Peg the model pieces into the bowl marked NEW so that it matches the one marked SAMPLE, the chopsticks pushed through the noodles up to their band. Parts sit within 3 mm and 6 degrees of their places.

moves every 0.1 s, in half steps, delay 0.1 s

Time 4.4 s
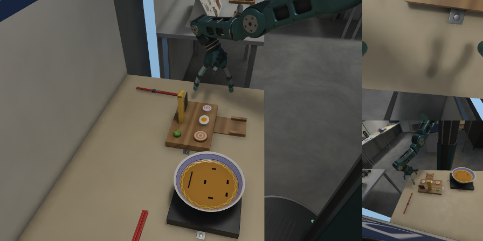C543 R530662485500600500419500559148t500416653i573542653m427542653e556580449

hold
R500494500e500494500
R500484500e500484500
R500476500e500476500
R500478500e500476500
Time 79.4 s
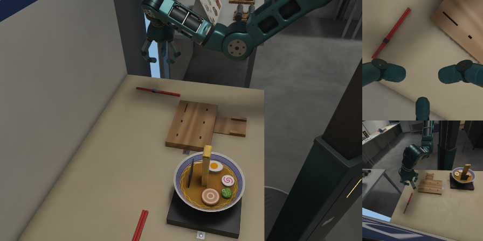C543 R477624473499600500487500401046t500469637i527515636m473515636e536585437

R475506585500522498500
R480512568500518500500
R485516548500512500500
R492520529500508500500
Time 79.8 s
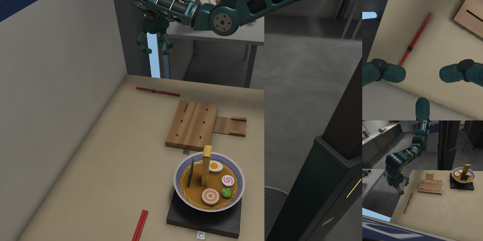C543 R473626488500600499474499403046t500469637i527516637m473516636e529572446

R496516514
R497508504
hold
hold
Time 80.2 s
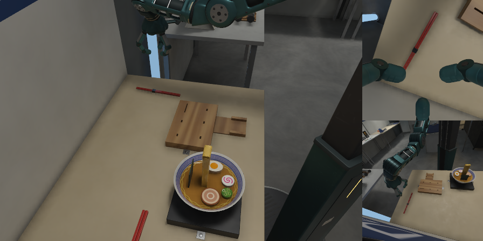C543 R472629490500600499472499404046t500469637i527516637m473516636e528570448

hold
R500506500
R500514500e500518498
R500524500e500532498
R500536500e500540498
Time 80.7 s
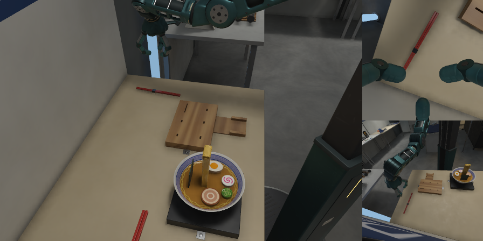C543 R472630490500600500472500404046t500469637i527516637m473516636e528571448

R500544500e500542500
R500554500e500544500
R500554500e500544500
R500548500e500544500
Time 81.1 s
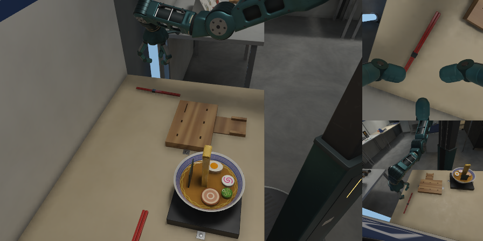C543 R472642490500600499472499404046t500469637i527516637m473516636e528583448

R500544500e500544500
R500542500e500544500
R500542500e500544500
R500542500e500544500
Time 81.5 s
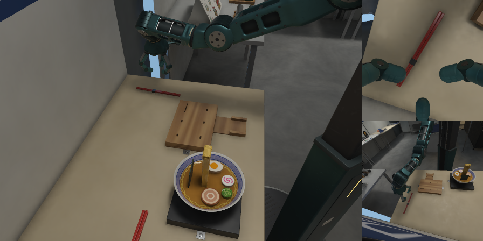C543 R472652490500600499472499404046t500469637i527516637m473516636e528593448

R500542500e500544498
R500544500e500544500
R500544500e500544500
R500542500e500546500
